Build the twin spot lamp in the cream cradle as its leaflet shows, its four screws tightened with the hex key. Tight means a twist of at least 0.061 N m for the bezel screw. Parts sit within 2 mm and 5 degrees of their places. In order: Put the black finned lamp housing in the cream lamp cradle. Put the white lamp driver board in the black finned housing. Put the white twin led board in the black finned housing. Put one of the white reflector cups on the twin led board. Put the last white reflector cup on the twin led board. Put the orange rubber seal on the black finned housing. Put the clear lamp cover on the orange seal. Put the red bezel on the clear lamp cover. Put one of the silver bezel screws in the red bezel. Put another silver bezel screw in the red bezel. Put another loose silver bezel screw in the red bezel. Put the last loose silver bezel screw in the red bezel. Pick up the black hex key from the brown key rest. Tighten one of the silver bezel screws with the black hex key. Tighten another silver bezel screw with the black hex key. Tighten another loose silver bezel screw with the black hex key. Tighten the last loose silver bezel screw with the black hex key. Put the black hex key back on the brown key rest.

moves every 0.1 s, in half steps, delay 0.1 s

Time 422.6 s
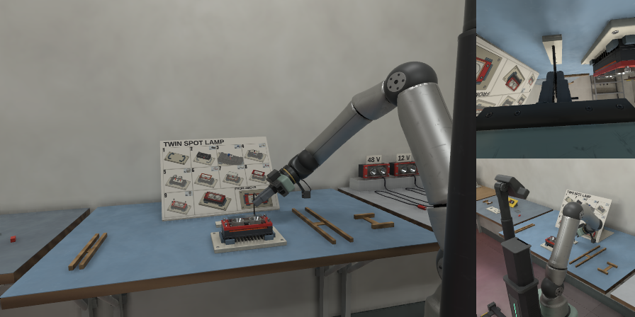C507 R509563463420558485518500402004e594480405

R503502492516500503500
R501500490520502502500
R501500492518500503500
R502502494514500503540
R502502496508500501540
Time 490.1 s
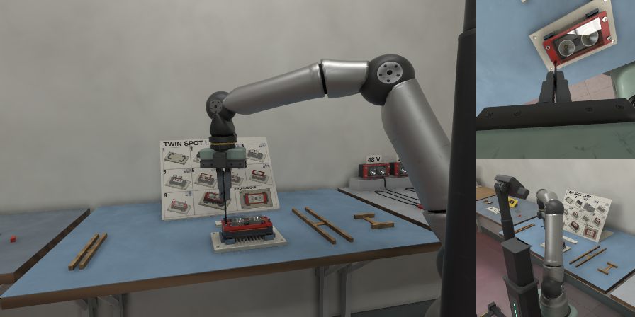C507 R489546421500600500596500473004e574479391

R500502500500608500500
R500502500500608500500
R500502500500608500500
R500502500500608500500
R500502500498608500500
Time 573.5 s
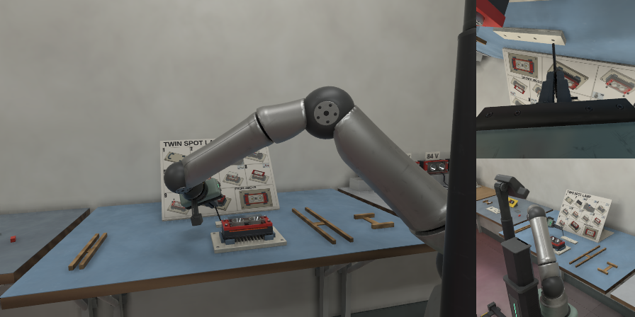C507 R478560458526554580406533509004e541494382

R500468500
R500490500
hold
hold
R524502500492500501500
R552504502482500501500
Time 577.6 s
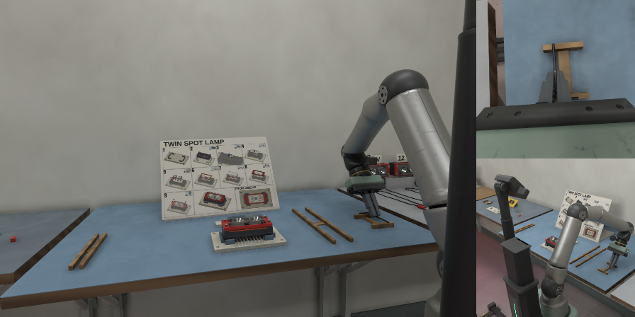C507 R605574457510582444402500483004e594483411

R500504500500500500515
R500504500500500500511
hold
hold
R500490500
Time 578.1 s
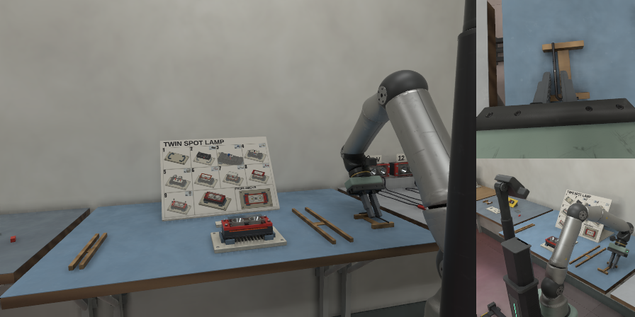C507 R605575457510582444402500483015e594483411

R500474500
R498454502500500500540
R499438508500500500540
R497432516500500500540
R496432524500500500540
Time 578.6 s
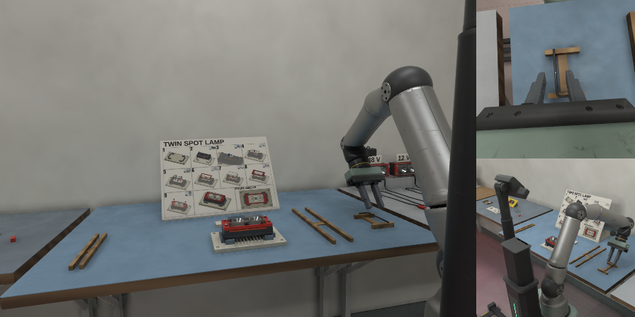C507 R605565458510582444402500483047e595481408

R494438529498500500534
R496446526
R497464518
hold
R498498502
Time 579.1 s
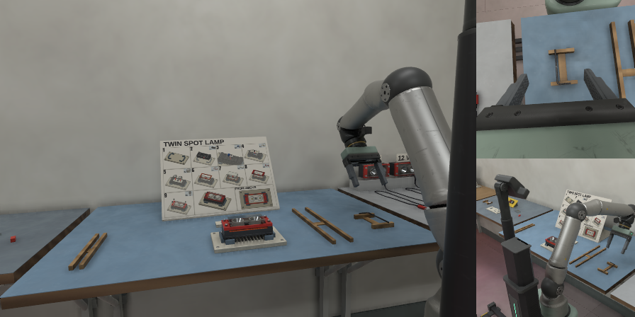C507 R604550464510582444402500483090e595482409

hold
R500500500
hold
hold
hold
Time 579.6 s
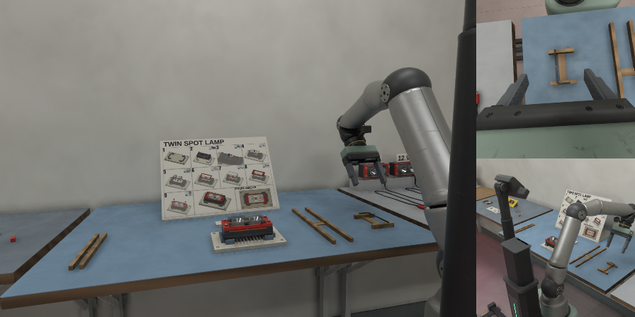C507 R604549465510582444402500483090e595482409

hold
hold
hold
hold
hold
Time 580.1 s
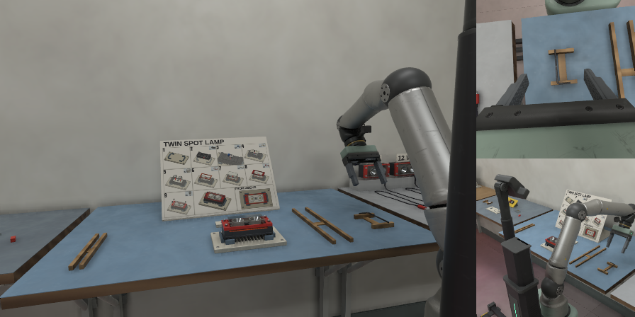C507 R604549465510582444402500483090e595482409

done
